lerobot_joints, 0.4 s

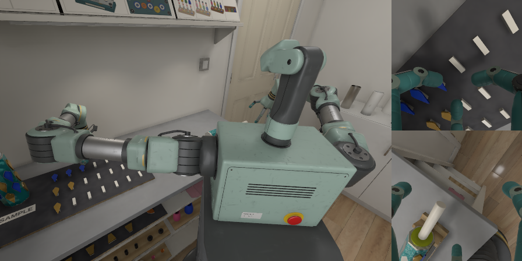R joints 102 22 -119 47 -75 70 -42, 725 -207 137, 29 24 -93, -71 -59 -38, 138, tips 0 -77 146, 67 38 146, -67 39 147. L joints 58 96 -70 79 -113 95 -109, 295 689 64, 0 -1 -100, 44 -90 1, 43, tips 0 30 132, 25 -15 132, -26 -15 133. Torso joints 334. Base. Camera -335 196 659, 84 0 -54, 3 -100 5
{"right_j1.pos": 101.8, "right_j2.pos": 22.5, "right_j3.pos": -119.5, "right_j4.pos": 47.2, "right_j5.pos": -75.3, "right_j6.pos": 69.5, "right_j7.pos": -42.2, "right_grip.pos": 97, "right_thumb_x.pos": 0.0, "right_thumb_y.pos": -76.8, "right_thumb_z.pos": 146.4, "right_index_x.pos": 67.1, "right_index_y.pos": 38.5, "right_index_z.pos": 146.5, "right_middle_x.pos": -66.7, "right_middle_y.pos": 38.6, "right_middle_z.pos": 146.5, "left_j1.pos": 57.9, "left_j2.pos": 95.9, "left_j3.pos": -69.6, "left_j4.pos": 79.3, "left_j5.pos": -113.0, "left_j6.pos": 94.9, "left_j7.pos": -108.8, "left_grip.pos": 30, "left_thumb_x.pos": 0.0, "left_thumb_y.pos": 30.1, "left_thumb_z.pos": 132.5, "left_index_x.pos": 25.2, "left_index_y.pos": -14.8, "left_index_z.pos": 132.4, "left_middle_x.pos": -25.5, "left_middle_y.pos": -14.7, "left_middle_z.pos": 132.6, "t1.pos": 333.7, "forward.pos": 0.0, "left.pos": 0.0, "turn_left.pos": 0.0}

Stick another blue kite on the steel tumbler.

{"right_j1.pos": 101.8, "right_j2.pos": 22.5, "right_j3.pos": -119.4, "right_j4.pos": 47.2, "right_j5.pos": -75.3, "right_j6.pos": 69.5, "right_j7.pos": -42.2, "right_grip.pos": 98, "right_thumb_x.pos": 0.0, "right_thumb_y.pos": -76.9, "right_thumb_z.pos": 146.4, "right_index_x.pos": 67.3, "right_index_y.pos": 38.6, "right_index_z.pos": 146.2, "right_middle_x.pos": -66.5, "right_middle_y.pos": 39.1, "right_middle_z.pos": 146.2, "left_j1.pos": 54.7, "left_j2.pos": 93.9, "left_j3.pos": -74.8, "left_j4.pos": 67.2, "left_j5.pos": -104.7, "left_j6.pos": 85.9, "left_j7.pos": -108.1, "left_grip.pos": 30, "left_thumb_x.pos": 0.0, "left_thumb_y.pos": 30.3, "left_thumb_z.pos": 132.4, "left_index_x.pos": 25.0, "left_index_y.pos": -14.8, "left_index_z.pos": 132.3, "left_middle_x.pos": -25.3, "left_middle_y.pos": -14.4, "left_middle_z.pos": 132.4, "t1.pos": 333.7, "forward.pos": 0.2, "left.pos": 0.1, "turn_left.pos": 0.0}
